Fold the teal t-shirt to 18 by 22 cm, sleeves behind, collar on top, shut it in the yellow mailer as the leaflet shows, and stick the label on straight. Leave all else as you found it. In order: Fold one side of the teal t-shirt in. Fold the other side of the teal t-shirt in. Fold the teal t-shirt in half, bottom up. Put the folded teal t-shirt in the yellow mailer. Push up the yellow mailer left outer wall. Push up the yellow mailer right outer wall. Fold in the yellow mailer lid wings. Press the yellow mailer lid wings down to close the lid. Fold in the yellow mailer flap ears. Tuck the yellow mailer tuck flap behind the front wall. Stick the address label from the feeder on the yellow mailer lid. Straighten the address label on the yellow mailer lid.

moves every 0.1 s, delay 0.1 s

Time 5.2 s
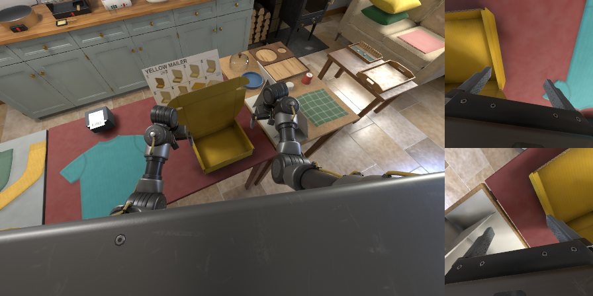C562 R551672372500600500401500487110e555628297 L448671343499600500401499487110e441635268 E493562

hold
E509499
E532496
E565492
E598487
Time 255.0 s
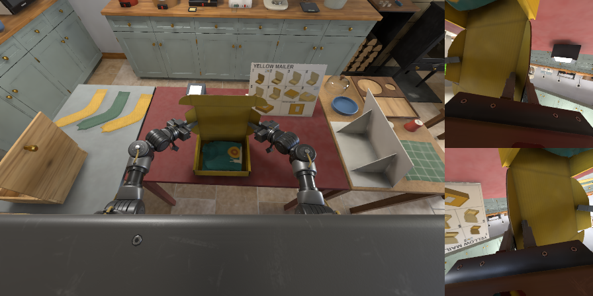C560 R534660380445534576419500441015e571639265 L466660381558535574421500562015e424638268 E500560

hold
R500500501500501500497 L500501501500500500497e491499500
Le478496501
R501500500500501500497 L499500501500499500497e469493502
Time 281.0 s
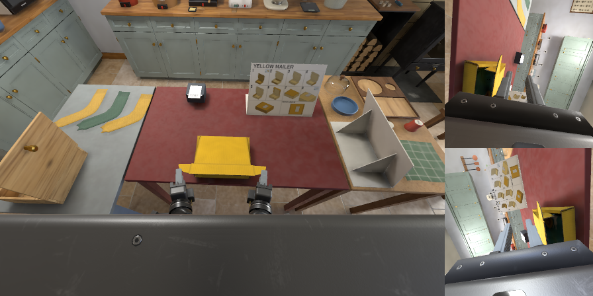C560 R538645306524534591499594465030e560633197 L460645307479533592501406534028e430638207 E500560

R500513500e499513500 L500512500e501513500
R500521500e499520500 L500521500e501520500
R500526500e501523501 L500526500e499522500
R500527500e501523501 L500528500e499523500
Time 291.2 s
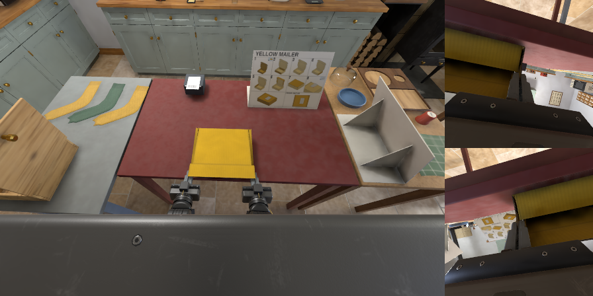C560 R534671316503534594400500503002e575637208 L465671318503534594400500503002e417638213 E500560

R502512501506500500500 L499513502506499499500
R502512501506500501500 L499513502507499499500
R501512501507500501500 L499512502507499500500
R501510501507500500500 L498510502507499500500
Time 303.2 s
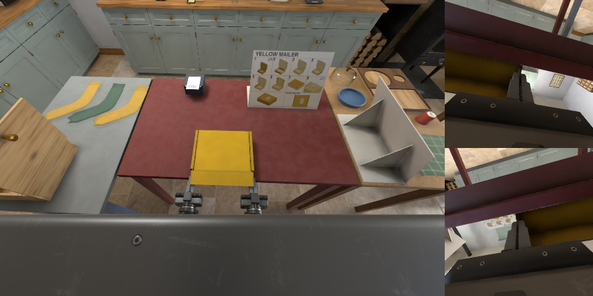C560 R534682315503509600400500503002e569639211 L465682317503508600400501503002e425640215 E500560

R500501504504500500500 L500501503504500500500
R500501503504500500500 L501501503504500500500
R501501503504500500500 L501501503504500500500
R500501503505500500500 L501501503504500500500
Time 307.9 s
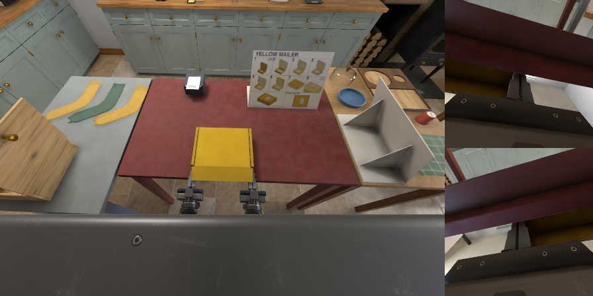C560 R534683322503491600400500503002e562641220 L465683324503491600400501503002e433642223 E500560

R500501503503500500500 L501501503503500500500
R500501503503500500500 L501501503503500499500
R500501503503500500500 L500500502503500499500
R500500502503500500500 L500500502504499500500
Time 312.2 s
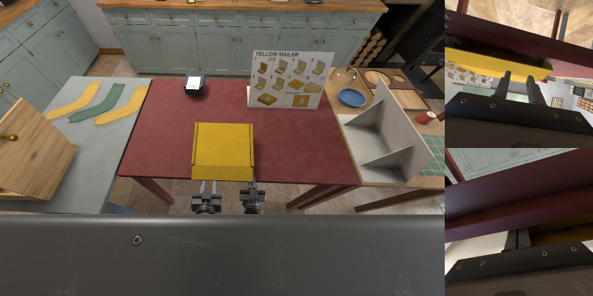C560 R534683324503482598400500503002e556641225 L487672308503546589400500503033e439637206 E500560

L507505512491500500500
L503508512495500500500
L501509508
hold
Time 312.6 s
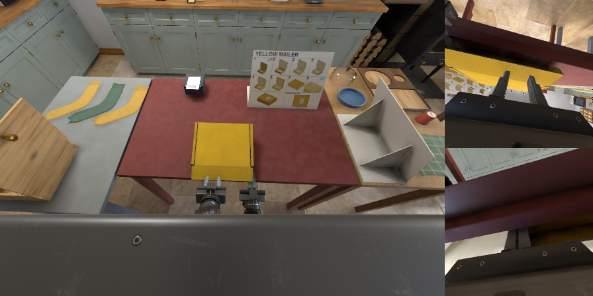C560 R534683324503482598400500503002e556641225 L490674313503557582400500503037e446638212 E500560

L499501501500500500503
hold
hold
hold
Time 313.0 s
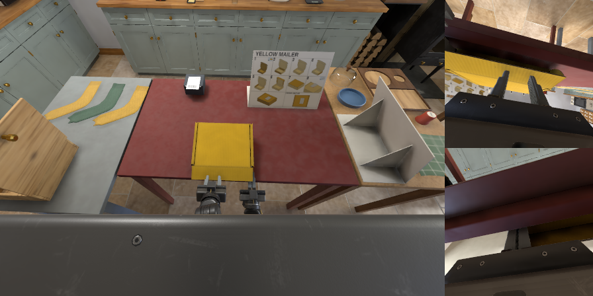C560 R534683324503482598400500503002e556641225 L490675314503557582400500503040e446638212 E500560

hold
L500501501
L500502501
L500503502
L500504502
L500503503
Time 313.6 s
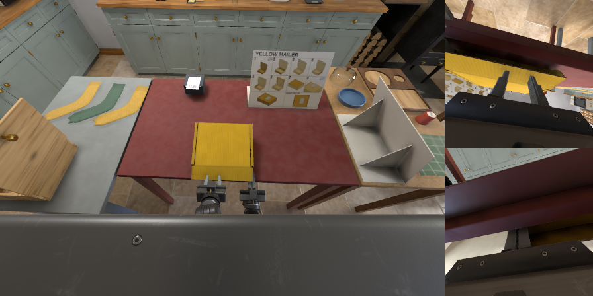C560 R534683324503482598400500503002e556641225 L490675314503557582400500503040e446639212 E500560

L500503502
L500503502
L500503502
L500502502
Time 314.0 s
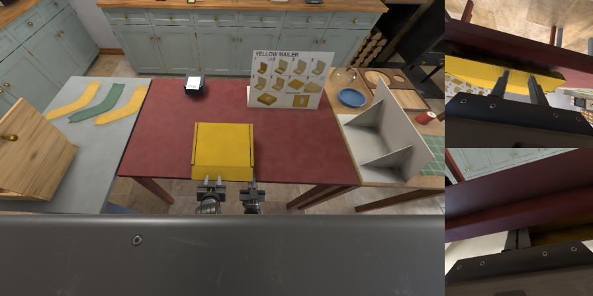C560 R534683324503482598400500503002e556641225 L490677315503557582400500503040e446639213 E500560

L500500500
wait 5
R500502500499500500516
hold
hold
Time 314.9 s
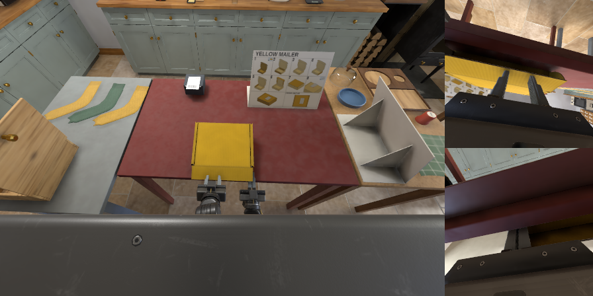C560 R534683324503483598400500503006e556641225 L490677315503557582400500503040e446639213 E500560

hold
hold
L500501500
R500501498
R500502488
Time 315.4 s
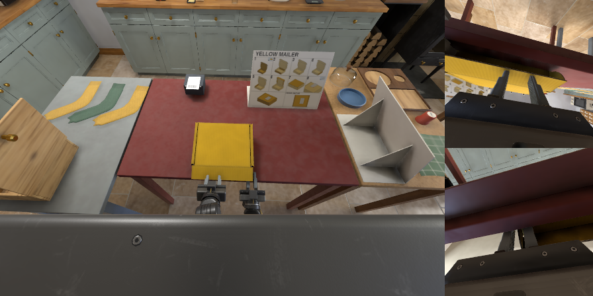C560 R534684323503483599400500503018e556641225 L490677315503557582400500503040e446639213 E500560

R500504478
R500504472
R500505472
R500504473
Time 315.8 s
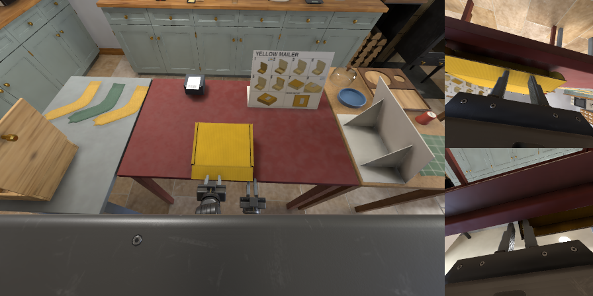C560 R534686313503483599400500503018e555640218 L490677315503557582400500503040e446639213 E500560

R500504475
R500502485
R500501495
hold
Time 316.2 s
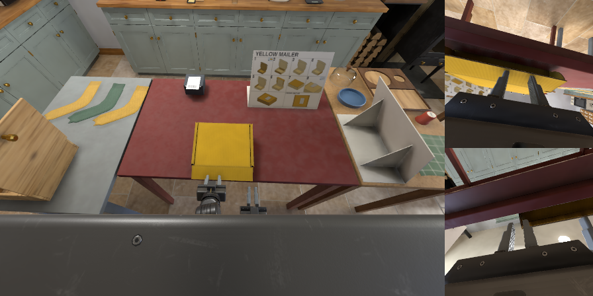C560 R534687306503483599400500503018e554639214 L490677315503557582400500503040e446639213 E500560

hold
R501499500 L500501501
R505495501498499499500 L500501502
R509490501496498499503 L500501504
R512487501494497499500 L500501505
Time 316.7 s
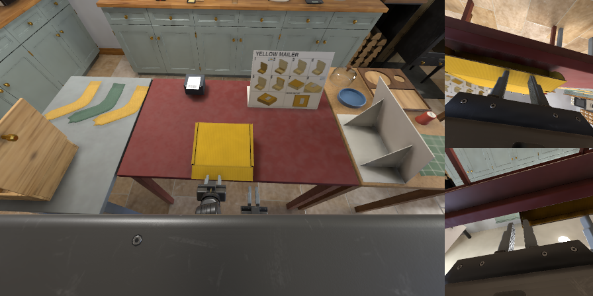C560 R536685307502486599400501502018e560639212 L490677315503557582400500503040e446639214 E500560

R513486501494497499500 L501500505
R512485501494497498500 L500500505
R511484502493497498500 L500501505
R510484503493497498500 L500501505499499501500
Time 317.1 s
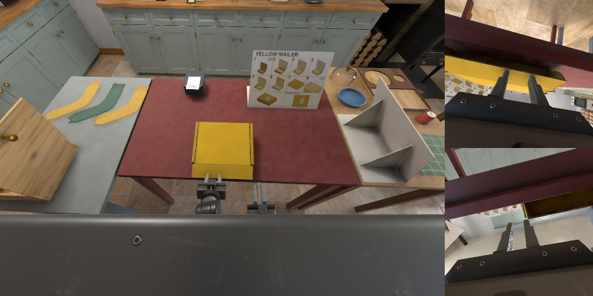C560 R541678307498495600400503498021e576636206 L490676317503557582400500503040e446639215 E500560

R509485503493497498500 L500501505
R507484504493497498500 L500502504
R504483505492496498500e529493501 L499504503
R502483509491496498500e528494505 L499505503
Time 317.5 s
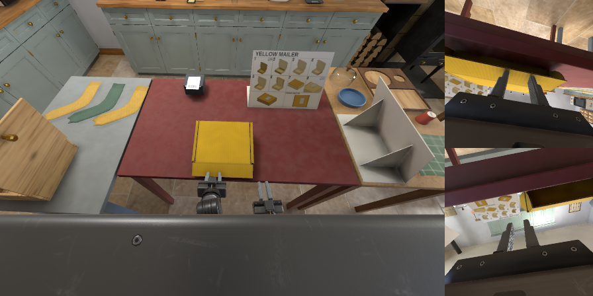C560 R543672309493506600400505493021e588633205 L491676319502558582400500503040e448639216 E500560

R501482514490496498500 L499505503500500500500
R500481521490496498500 L499504503
R501480527490495497503 L499504503
R501481532490495497500
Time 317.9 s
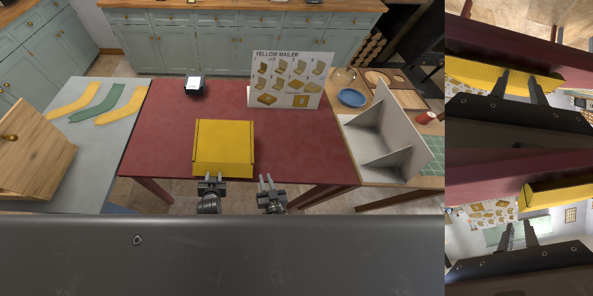C560 R544665315488519597401507487021e596632208 L491677319502557582400500503040e447640217 E500560

R501483534489495498500
R501486535489495498500
R500488535489495497500
R496491536489495497500
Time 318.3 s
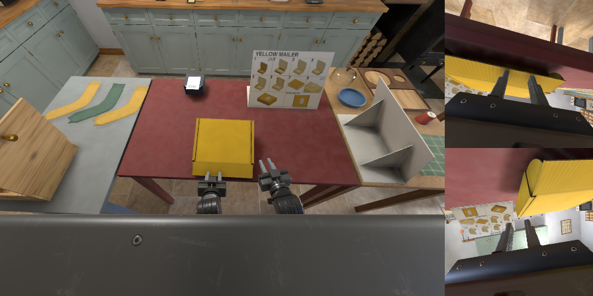C560 R544658329482534592403508479024e602633220 L491678320502557582400500503040e447640217 E500560

R490494536488495497500
R483496537488495497500e500503555
R476496538488495497503
R471497538488495498500
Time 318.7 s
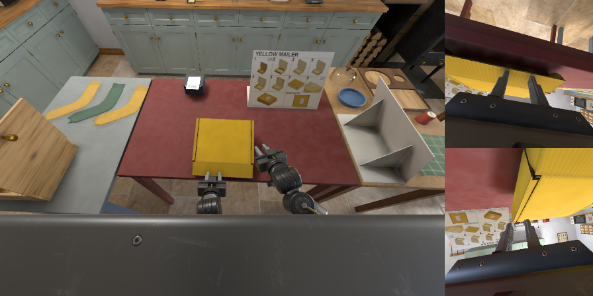C560 R538655346478551583405508470024e602635245 L490678320502557582400500503040e447640217 E500560

R468497536488495498500
R469498534488495497500
R470499531488495497500
R473501526490495498500
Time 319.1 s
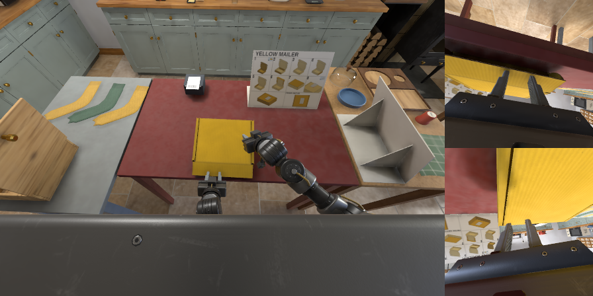C560 R526654359475563573407506463027e596635263 L490678319502557582400500503040e447640217 E500560

R475502523491496498500
R476503521492496498500
R476504520493496499503
R476506518493497499500
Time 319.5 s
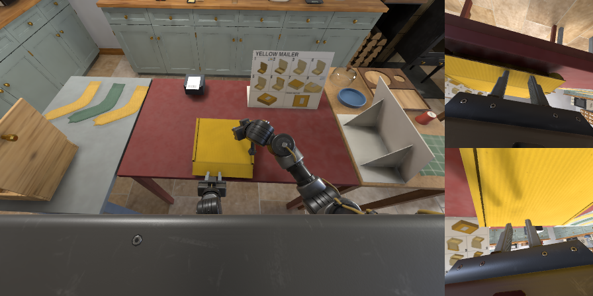C560 R515656369473573563410504457030e576634278 L491678320502557582400500503040e447640217 E500560

R477506517493497498500
R478506515494497498500
R479507513494497499500
R481508512495498499500
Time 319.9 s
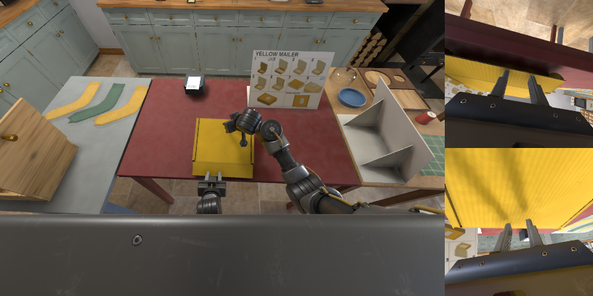C560 R507658375473578556411502454030e567631285 L491678319502557582400500503040e447640217 E500560

R483507510495498499500
R489504506
hold
hold
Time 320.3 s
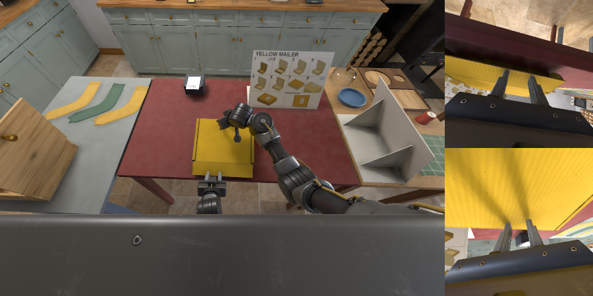C560 R501660379472582550413500452030e560628290 L491678320502557582400500503040e447640217 E500560

hold
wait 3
R501502501
R501504501
R501506501
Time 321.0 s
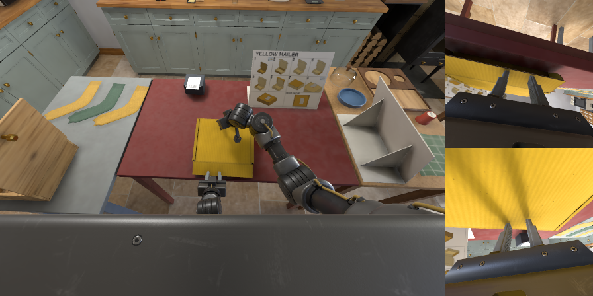C560 R501660379472582551413500451030e560628291 L491678320502557582400500503040e447640217 E500560

R500507501
R500507501
R500507500
R500507500
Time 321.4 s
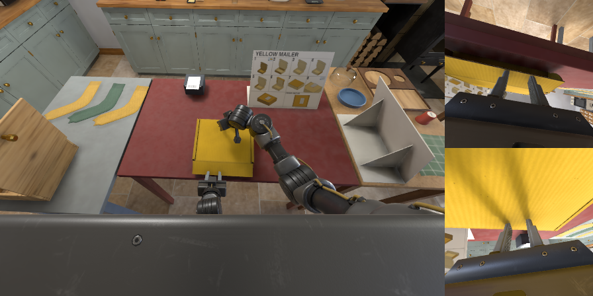C560 R501663379472582551413500452030e561628291 L491677320502557582400500503040e447640217 E500560

R499507500
R499506500
R500506501
R500507501
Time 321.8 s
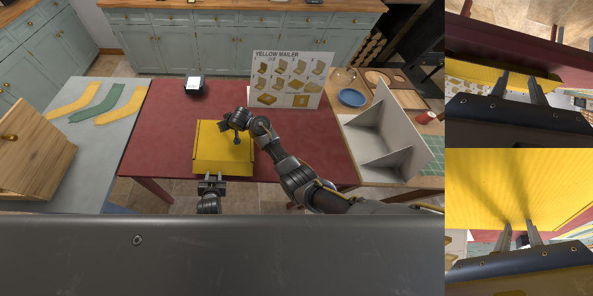C560 R501666379472582551413500452030e562628291 L491678320502557582400500503040e447640217 E500560

R500507501
R500506501
R500506501
R500506501
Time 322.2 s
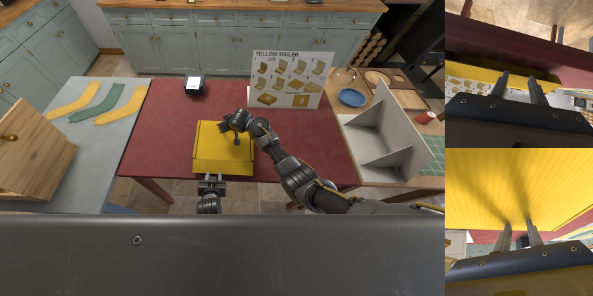C560 R501668380472582551413500451030e562628291 L491678320502557582400500503040e447640217 E500560

R500507501
R500507501
R500506501
R500505500
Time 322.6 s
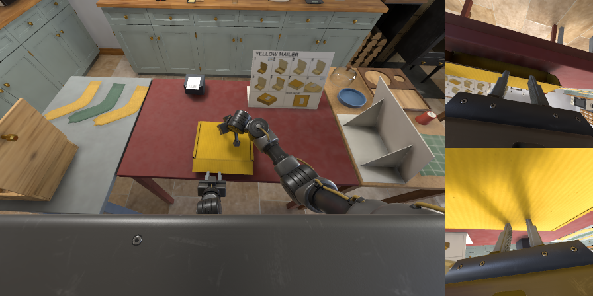C560 R501670380472582551413500451030e562627291 L491678320502557582400500503040e447640217 E500560

R500506500
R500501501500500500500 L500501501500500500500
hold
hold
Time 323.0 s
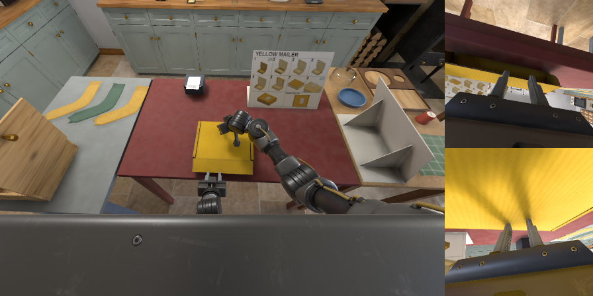C560 R501670380472581551413500451030e562627291 L491678320503557582400500503040e447640217 E500560

R500501500
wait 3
R500502499499500499500
R500504499
R500505499
R500506499
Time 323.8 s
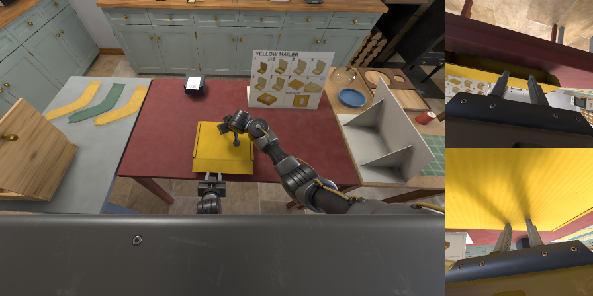C560 R501670380472582551413501452030e562627291 L491678320503557582400500503040e447640217 E500560

hold
hold
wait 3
L499503502499501500500
L499505503498502501500
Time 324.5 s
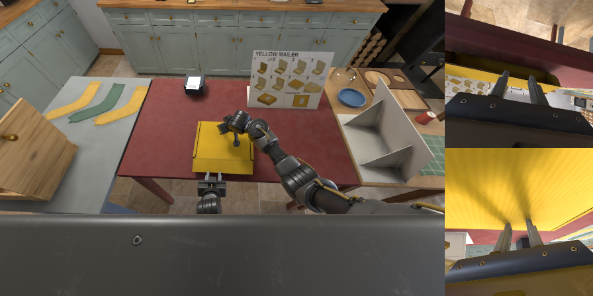C560 R501671380472581551413501452030e562627291 L491678320503557582400500503040e447640217 E500560

L499507504
L499509504
L499509505500500500500
L499509506
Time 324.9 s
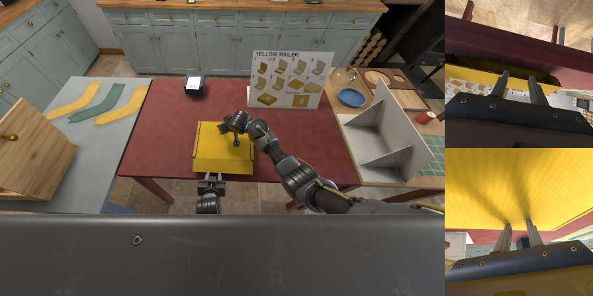C560 R501671380472581551413501452030e562627292 L491680321504558582400500505040e446640219 E500560

L499508507
L499508508
L499506509500500501500
L499505510502500501500
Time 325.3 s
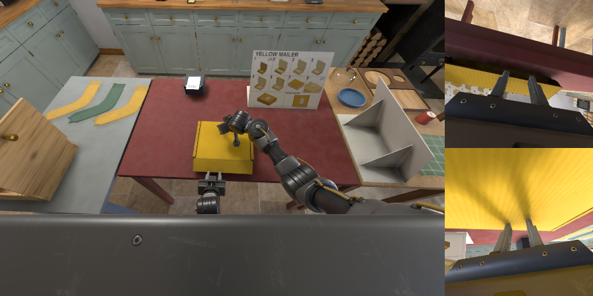C560 R501670380472581551412501452030e562627292 L491682322504558582400500505040e445641221 E500560

L499503512503500500500
L500502513505499500500
R500507498 L500501514506499500500
L500499513507499500500
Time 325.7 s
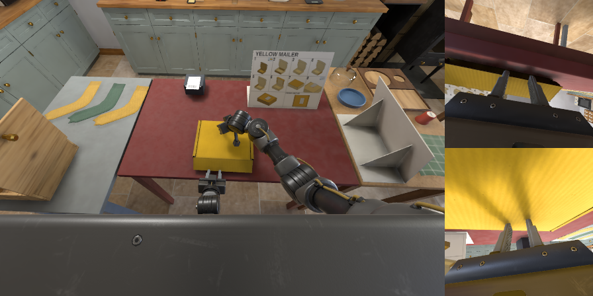C560 R501670381472581552412500452030e562627292 L491683325504554584400500505040e445641223 E500560

hold
L499499507
hold
hold
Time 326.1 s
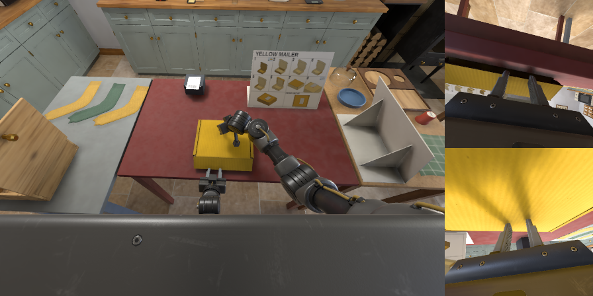C560 R501671381472581552412501452030e563628292 L491683327504550586400499505040e445641223 E500560

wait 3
R501508498
R501509498
R501510498
hold
L499500506
R501511498
hold
hold
Le496501506
Le492503512
